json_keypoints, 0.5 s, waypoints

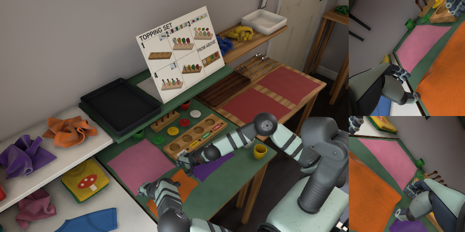R 560 50 64, 0 0 -100, 100 -1 0, 45, tips 13 10 104, 18 69 105, 3 68 105, -11 69 102. L 558 257 62, 0 -1 -100, -100 0 0, 43, tips 12 -11 105, 18 -67 106, 4 -67 105, -11 -68 103. Base. Camera -8 626 1165, 54 -49 -69, -68 -73 -1
{"right": {"points": [560.6, 49.8, 183.8, 527.5, 50.2, 63.9, 593.0, 49.5, 63.7], "thumb": [12.6, 10.4, 104.3], "index": [17.8, 68.8, 105.3], "middle": [2.9, 68.2, 105.4], "ring": [-10.8, 69.4, 102.0]}, "left": {"points": [558.1, 257.5, 182.3, 526.1, 256.9, 62.5, 589.2, 256.7, 62.2], "thumb": [12.3, -11.5, 104.5], "index": [18.0, -66.8, 105.6], "middle": [3.6, -67.3, 105.3], "ring": [-11.0, -67.6, 102.6]}, "base": [0.0, 0.0, 0.000]}

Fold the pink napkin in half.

{"right": {"points": [557.3, 53.3, 220.7, 519.5, 53.3, 100.7, 594.9, 53.3, 100.7], "thumb": [12.5, 5.3, 104.3], "index": [17.8, 74.0, 105.3], "middle": [3.9, 73.6, 105.4], "ring": [-10.8, 74.2, 102.0]}, "left": {"points": [554.5, 251.7, 219.0, 516.6, 251.8, 99.0, 592.2, 251.8, 99.0], "thumb": [12.3, -5.4, 104.5], "index": [18.0, -73.1, 105.6], "middle": [3.6, -73.1, 105.3], "ring": [-11.0, -73.5, 102.6]}, "base": [0.1, -0.3, 0.000]}
